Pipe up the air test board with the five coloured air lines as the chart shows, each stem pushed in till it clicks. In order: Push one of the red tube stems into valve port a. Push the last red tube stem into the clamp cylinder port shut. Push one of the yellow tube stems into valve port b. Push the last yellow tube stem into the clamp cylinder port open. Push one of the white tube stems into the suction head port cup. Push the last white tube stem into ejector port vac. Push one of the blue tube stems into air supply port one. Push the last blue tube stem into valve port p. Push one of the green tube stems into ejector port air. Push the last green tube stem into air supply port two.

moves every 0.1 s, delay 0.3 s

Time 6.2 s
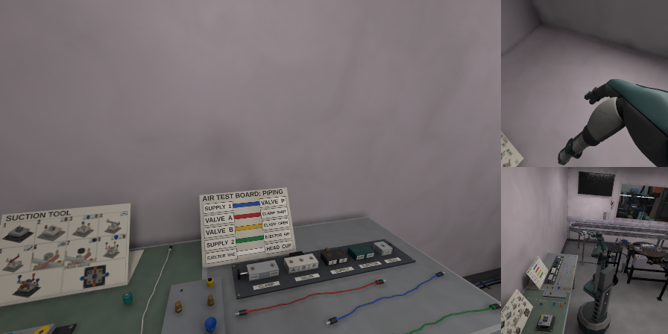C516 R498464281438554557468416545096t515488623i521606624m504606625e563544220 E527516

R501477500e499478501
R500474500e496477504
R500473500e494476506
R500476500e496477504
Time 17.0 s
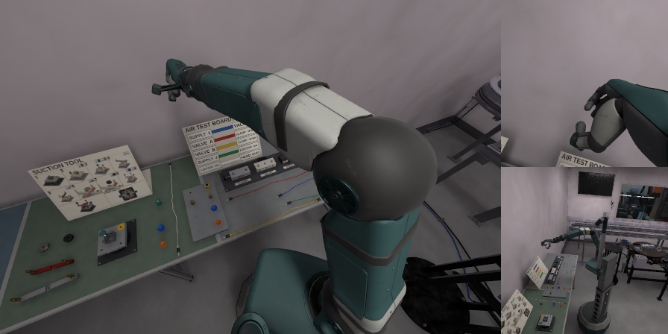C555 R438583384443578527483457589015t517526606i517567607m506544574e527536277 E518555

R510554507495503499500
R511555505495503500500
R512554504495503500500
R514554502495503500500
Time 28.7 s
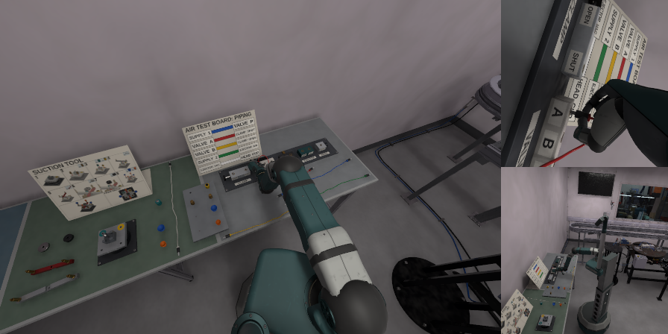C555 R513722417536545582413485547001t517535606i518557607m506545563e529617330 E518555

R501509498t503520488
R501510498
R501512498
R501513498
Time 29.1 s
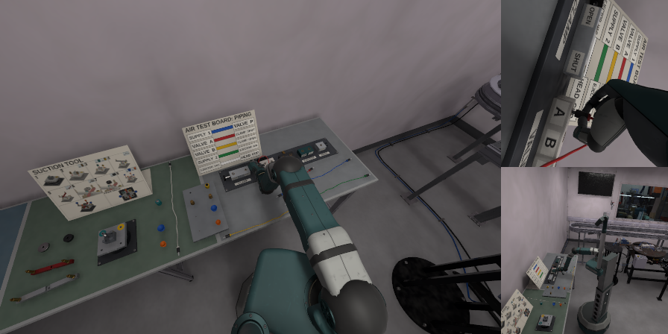C555 R513723417536545582413485547001t518535606i519557607m506545563e529618330 E518555

hold
hold
hold
R501504499
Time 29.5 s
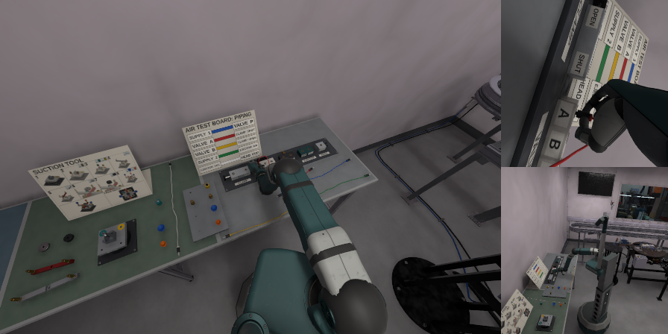C555 R513725417536544582413484547000t515536605i518558607m506545563e529620330 E518555

R500502500
R500499500
R500497500
R500497500
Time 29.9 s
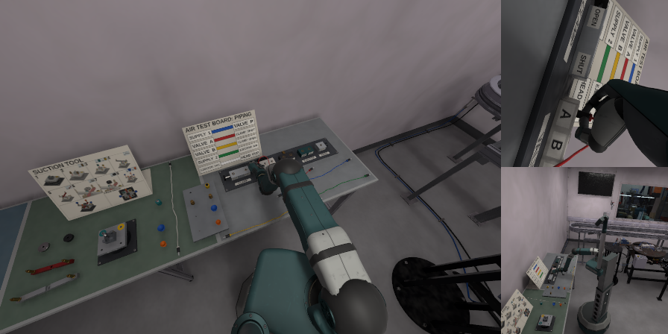C555 R514725417536545582413485547000t515536605i519558607m506545563e529620330 E518555

hold
hold
Rt502510494i502490494
Rt499500500i500499500
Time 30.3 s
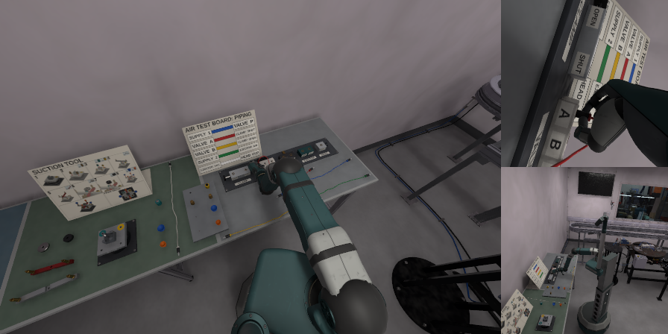C555 R514724416536545582413485547001t517535606i519557607m506545563e529619329 E518555

Rt500498500i500502500
Rt499496500i499504500
Rt500493501i499508500m500499503
Rt500492501i499508500m500500506
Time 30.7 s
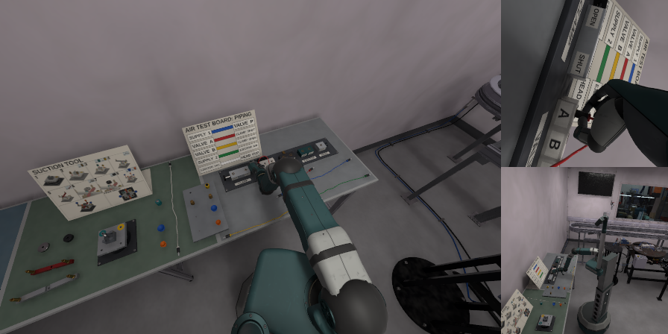C555 R514724417536545582413485547002t517534606i519558608m506545563e529619330 E518555

Rt500497500i499505500m500500506
Ri500501500m500500506
Rt501502499m500499505
Ri500499500m500499504
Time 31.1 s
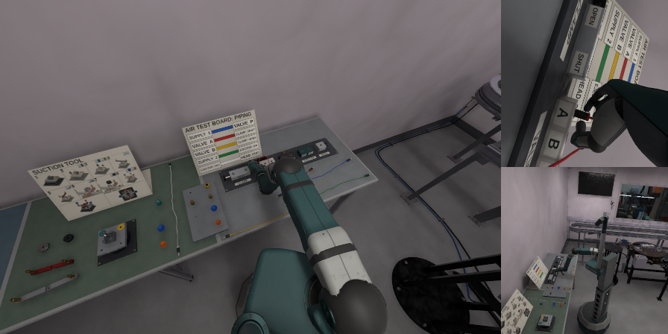C555 R514724417536545582413485547014t517526607i518566608m506544567e529619330 E518555

hold
hold
R496494491500499500500
R495487483
R505479482498501501500
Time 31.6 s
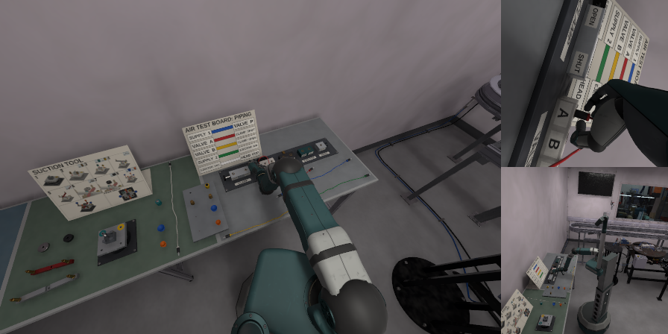C555 R514724417536545582413485547012t518528606i517566608m506543573e529619330 E518555

R520475486496504502500
R538481493493508503500
R551491499491511503500
R557498502489513504500
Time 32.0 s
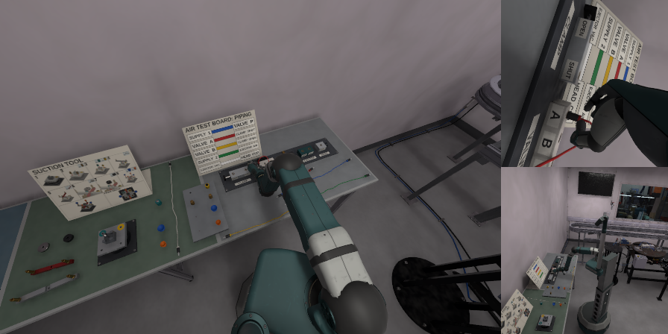C555 R513719411535546581413485546011t518528606i517566608m506543574e528612330 E518555

R557499503489513505500
R556499504488514506500
R555499504488514507500
R554499504488514507500
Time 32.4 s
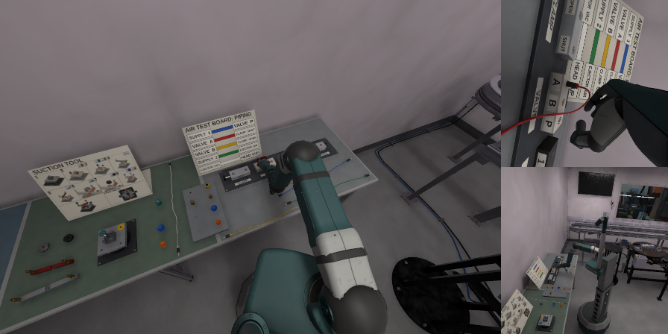C555 R531715409543557570421487559011t518528606i517566608m506543574e537601331 E518555

R554500503488514507500
R556499503489515507500
R557500503490515507500
R558501503491515507500
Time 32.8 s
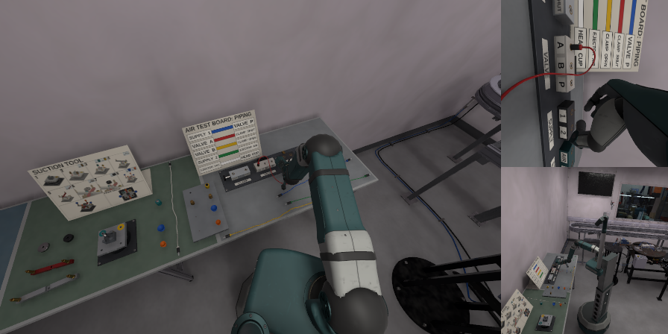C555 R554715410549572550435492576011t518528606i517566608m506543574e550595331 E518555

R555504503492514506500
R545508502494511504500
R532511501496507503500
R517508500498504501500
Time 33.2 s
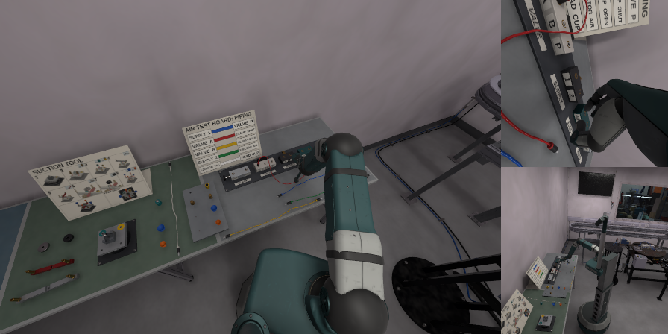C555 R577716410549583528454498589011t518528606i517566608m506543574e562593329 E518555

hold
R501500500
hold
R501501500
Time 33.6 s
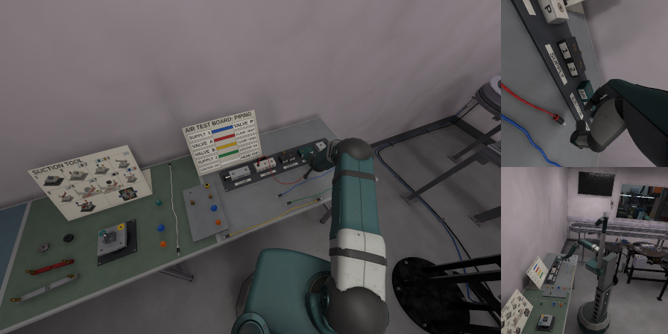C555 R591719410547587516464502593011t518528606i517566608m506543574e569598329 E518555

R504508502501500499500
R507517505501499498500
R507526506501499498500
R506530504501499498500
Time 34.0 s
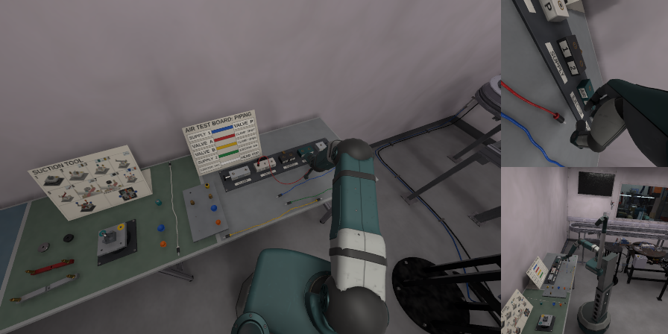C555 R592720410548586516464502593011t518528606i517566608m506543574e569598329 E518555

R504528502
R502523501
R500518501
R500514500
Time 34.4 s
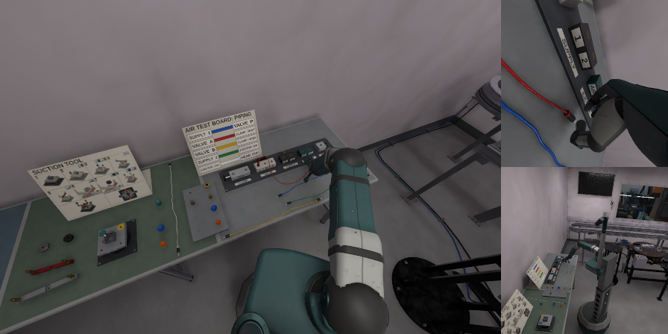C555 R595731412550585518463502593011t518528606i517566608m506543574e570608330 E518555

R500508500
hold
hold
Rt500504501i500496501
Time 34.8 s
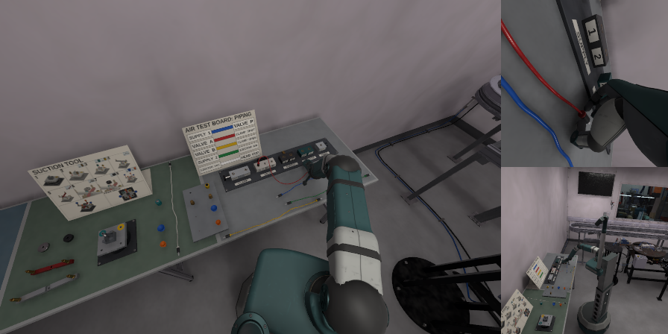C555 R595738413550585518463502593011t518528606i517566607m506543574e570617330 E518555

hold
Rt500504500i500496501
Ri500495500
Rt500502500i501495500
Rt500502500i501495500
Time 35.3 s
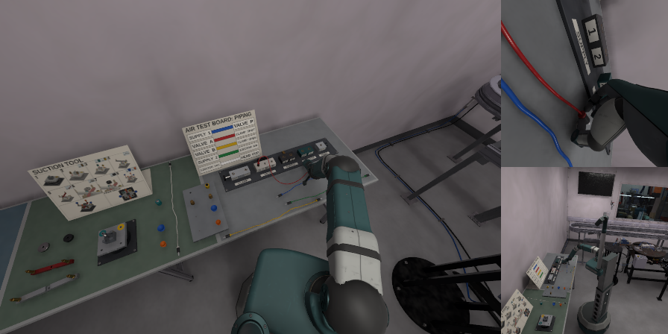C555 R595738413550585518463501593008t517531607i518563608m506543574e570618330 E518555

Rt500501499i500497499
Rt501510494i502490494m500500498
Rt502517489i503484489m500500497
Rt503518489i504483488m500500497
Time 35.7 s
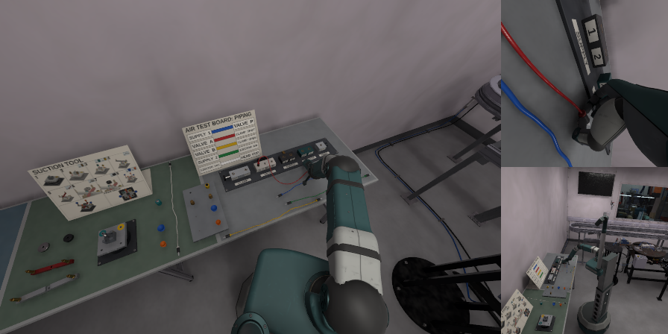C555 R595737413550585519463501593003t518533607i518559608m506543574e570618330 E518555

Rt502520489i503481488m500500497
Ri503480488m500500497
Rm500500497
Rm500500497
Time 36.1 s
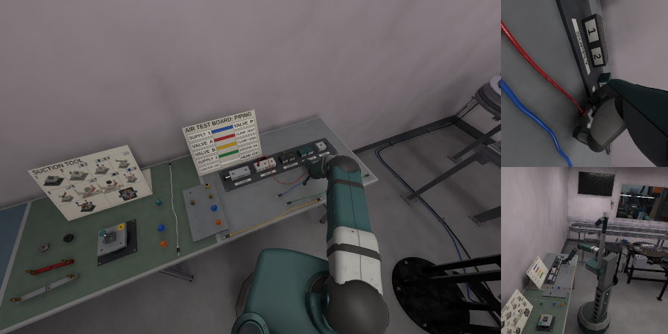C555 R595738413550585518463501593001t518535605i519559607m506543571e570618330 E518555

hold
R500501499i504481486m500500497
R500492500500501501500
R498479502501502502500
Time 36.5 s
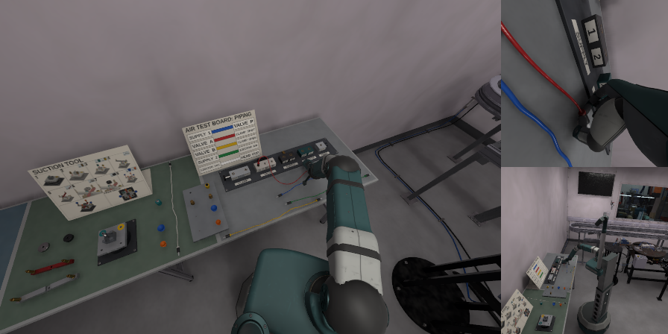C555 R595737413550585519463501593001t518535606i519558608m506543567e570618330 E518555

R495464508503504505500t502518489i504482488m500501498
R491457511504507508500t501514492i503485491
R487454515505509512500t500510494i502489493m500501498
R484456516505511514500t500508495i502491494m500501499
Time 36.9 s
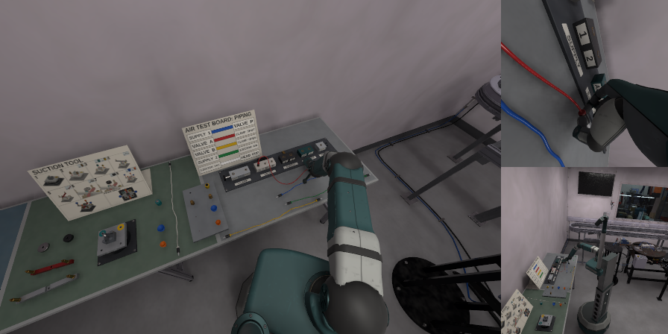C555 R594732413548586518465499594001t518535606i518558608m506543564e570614330 E518555

R482459515506511515500
R480464512506511515500
R477470508506510515500
R474476504506510515500
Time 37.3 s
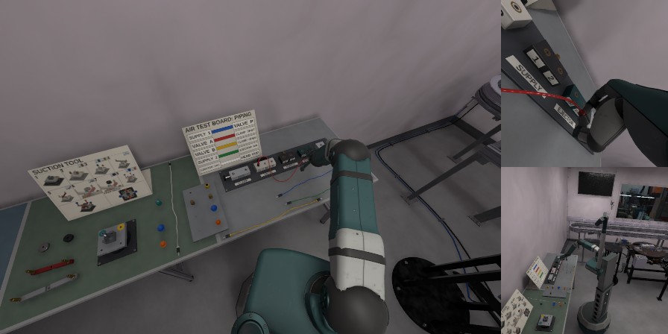C555 R588713420535592519480487597002t518534606i519558608m506545562e568599329 E518555

R471482499506509516500
R468486494506509516500t500508496i501491495
R466491490506508517500
R465494489505508517500
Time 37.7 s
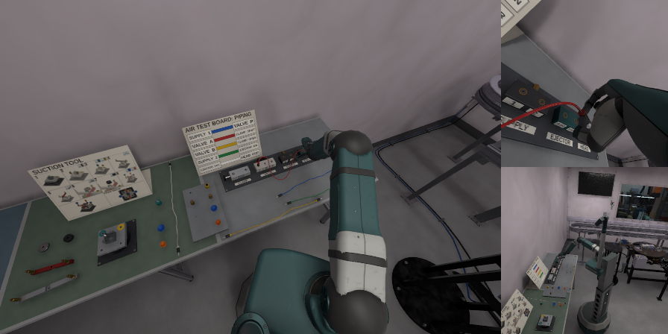C555 R577701423518595524498476597002t518534606i519558608m506545562e564590328 E518555

R463495488505507517500
R463496488505507517500
R463496488505506518500
R462497488504506518500
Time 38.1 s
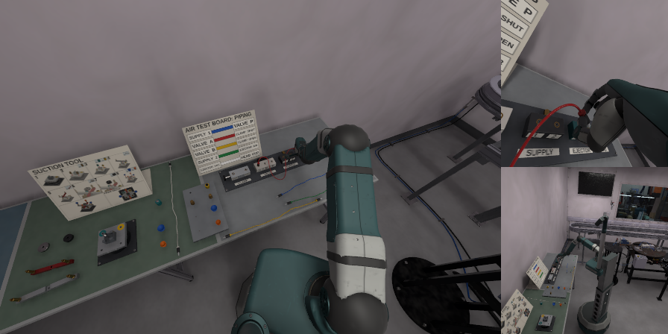C555 R562698419498595531517469594002t518534606i519558608m506545562e558584327 E518555

R463499489503506518500
R462501491503505519500
R462504493503505519500i501491494
R462507494503504519500t501509496i501490494
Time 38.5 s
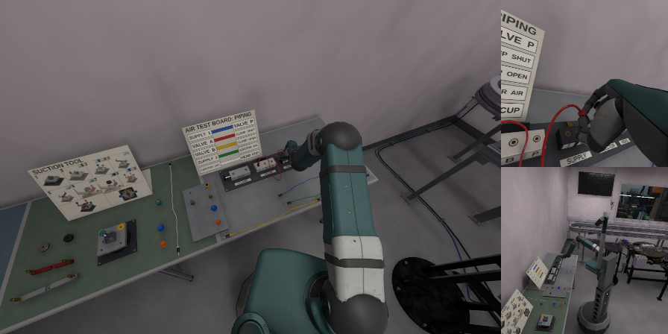C555 R546696414477589539533470589002t518534606i519558608m506545562e552581326 E518555

R462511495502504519500t501512494i502488492
R461515496502504519500t501511495i502488493
R461519497501503519500t501509496i502490494
R462522498501503519500t501512494i502488492
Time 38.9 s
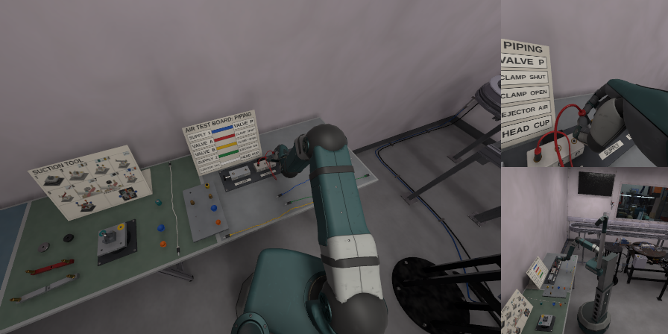C555 R530697412457578545547477585002t518534606i518558608m506545562e545584327 E518555

R463524498501503519500t501511495
R466525498500502517500
R474524498500502513500t501509496i498490493
R482521499500501510500t502508497
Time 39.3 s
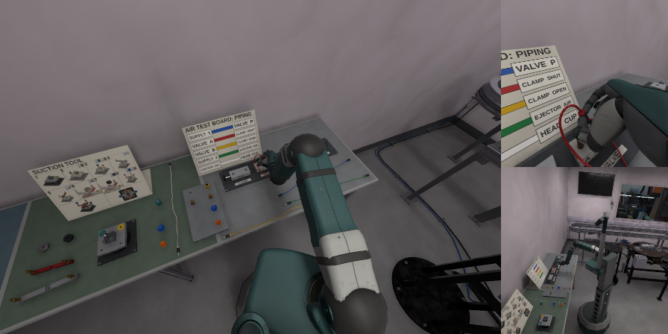C555 R513705411439563549556490582001t518535606i521557608m506545562e537594329 E518555

R491513499i498491494
hold
R500500499500500500500
Rt501508496
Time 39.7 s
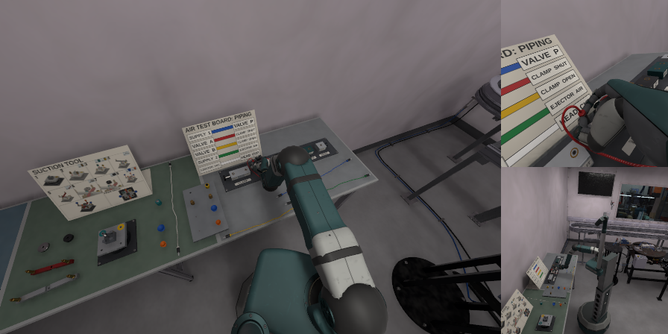C555 R503714411430551550559501581002t518534606i519557608m506545562e531606330 E518555

hold
R499500500
R491502498502499502500
R482504495504498504500
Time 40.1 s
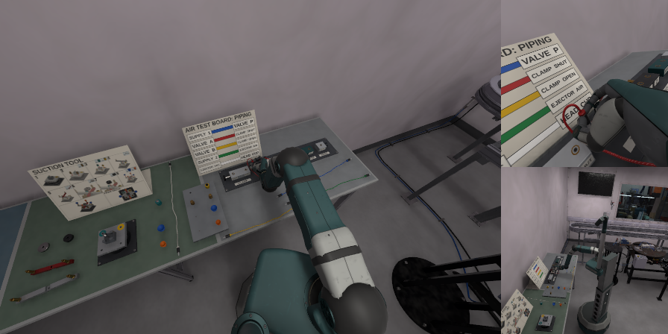C555 R502715411430551550559501581002t518534606i519557608m506545562e530608330 E518555

R479506494505498504500
R482506495504498504500
R488506496503498503500
R492506497502499502500
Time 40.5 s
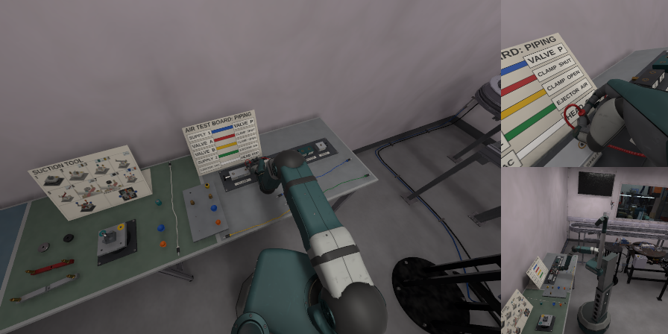C555 R497716409427547551557500582002t519534606i519557608m506545562e528610330 E518555

R495506499
R498507499
R500506499
R500505500
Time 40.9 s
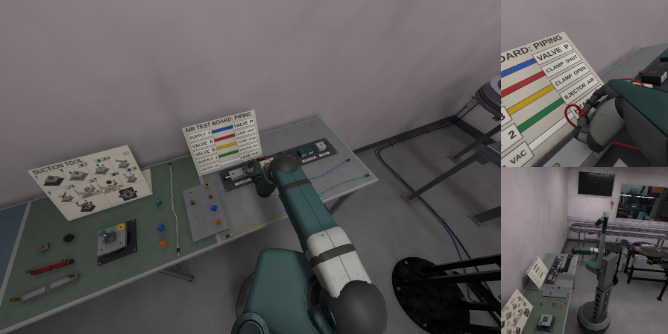C555 R492718408425542551555498583002t519534606i519557608m506545562e526616329 E518555

R500506500
R500507500
R500506500
R501505500
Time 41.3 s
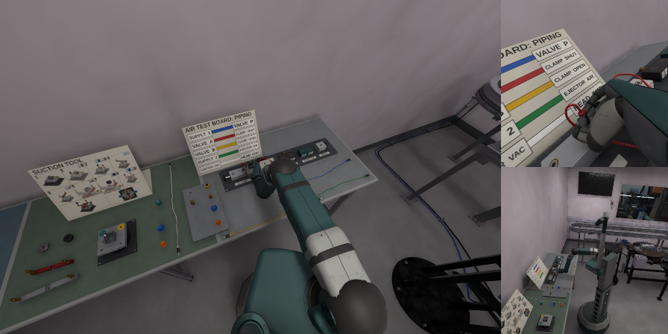C555 R492721408425542551555499583002t519534606i519557608m506545562e525619329 E518555

R501504499t501509496i501490493
Rt501511495i502488492
Rt501513494i503486491
Rt502515492i504484489
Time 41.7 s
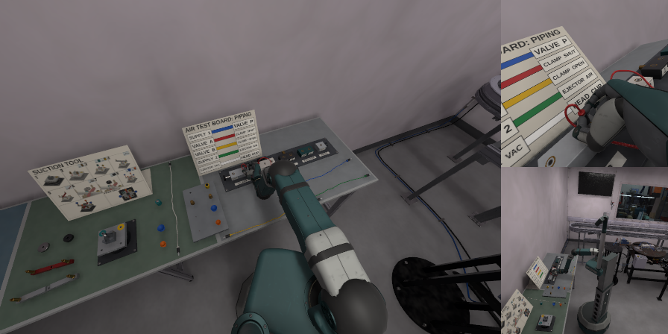C555 R492723408425542551555498583002t519534606i519557608m506545562e525621329 E518555

R500503499t502518490i504482487
R500505499t502519489i504481486
R499507498
R499509498i504481486
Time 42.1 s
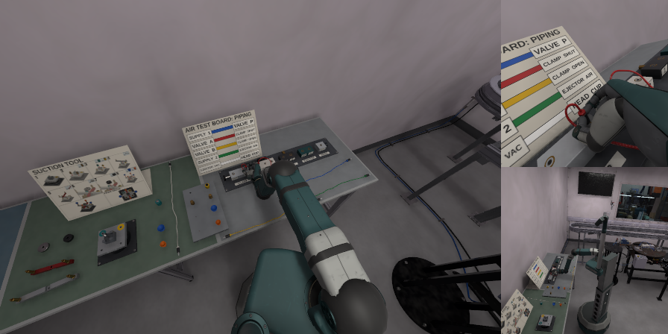C555 R492723408425542551555498583002t519534606i518558607m506545562e525621329 E518555

R500509498
R500511498499500500500
R500513497
R500512497t500520488i504480487
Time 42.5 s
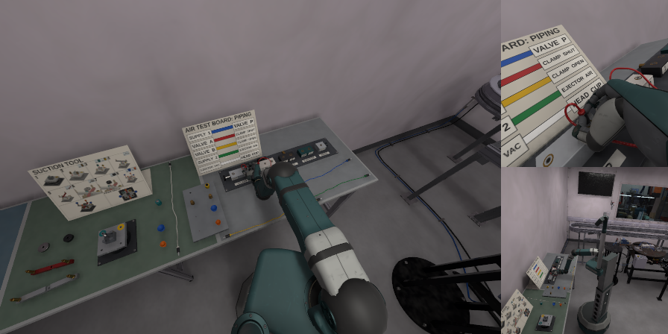C555 R492724409425541551555498583002t520535606i519558607m506545562e525623329 E518555

hold
hold
R500505499
R500502500
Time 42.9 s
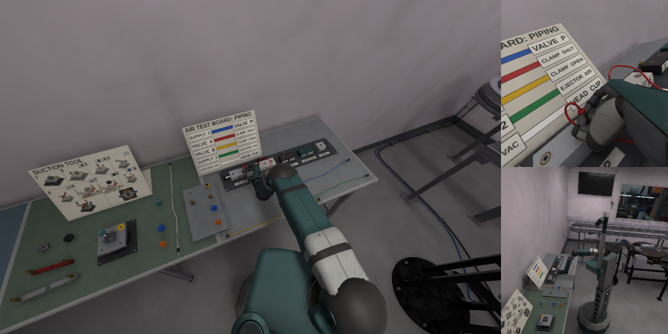C555 R492726409425541551555498583001t521535605i519558607m506545562e525625329 E518555

R500499500
R500497500
R500497500
Ri504480487
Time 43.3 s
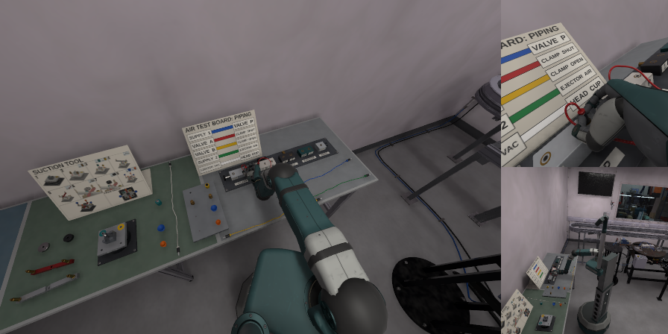C555 R492726409425542551555498583001t520535606i519558608m506545562e525625328 E518555

hold
Rt502521487i505479485
Rt502521487m500500501
Rt501515492i503485490m500499503
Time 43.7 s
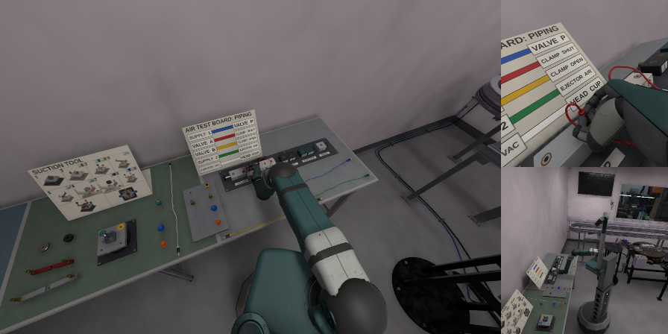C555 R492725408425542551555499583001t519535606i519557609m506545562e526624328 E518555

Rt500503499i501498496m500498507
Rt499494501i499508499m500500508
Rt499492502i499509499m500501506
Rt500491502i499509500m500500505
Rt500496499i500503500
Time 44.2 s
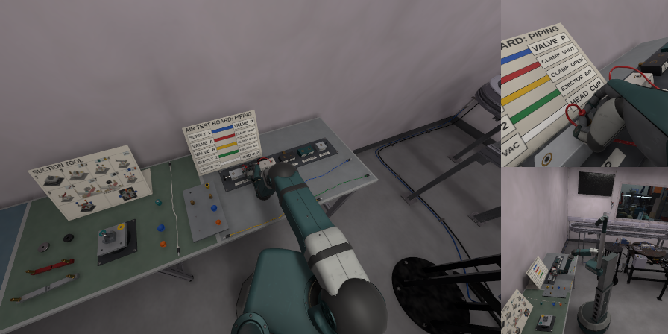C555 R492725408425542551555499583001t518535606i518558609m506544565e526623328 E518555

Rt500499499m500499503
Rt500501499m500500501
hold
hold
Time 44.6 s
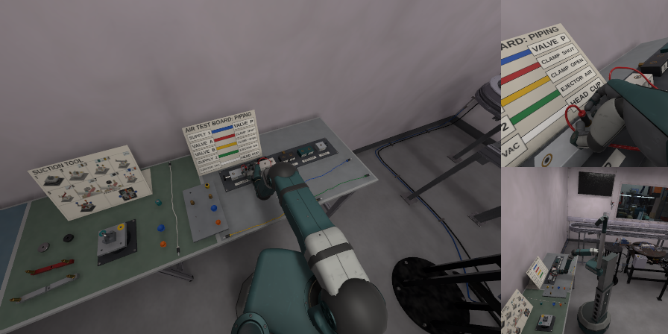C555 R492725408425542551555499583013t518527607i518567607m506543574e526623328 E518555

R507494495500501500500
R515488489500502500500
R523481486500502497500
R527478484500502493500
R532483484500501488500
R536491483500500485500
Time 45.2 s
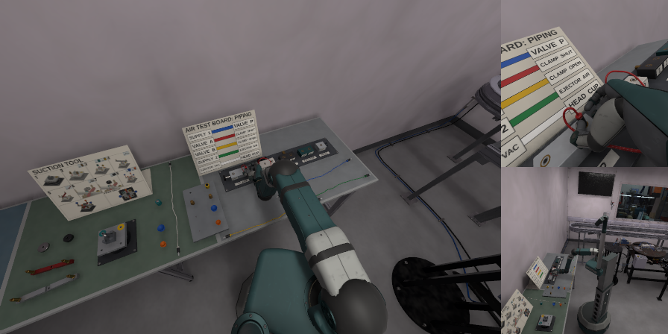C555 R495722406425542552557499582012t518528607i518566607m506543574e527620329 E518555

R538497483500499482500
R536500484500499482500
R534501485499498482500
R532501486498498482500
